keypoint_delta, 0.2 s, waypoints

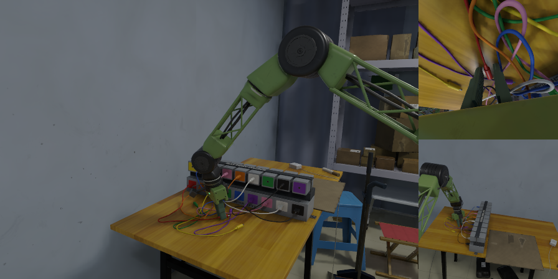R 56 470 959, 25 96 9, -34 0 94, 20. Base. Camera 472, 0 18 98, 100 -1 0

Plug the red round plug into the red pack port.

R500501500493500519507500481 B500500500
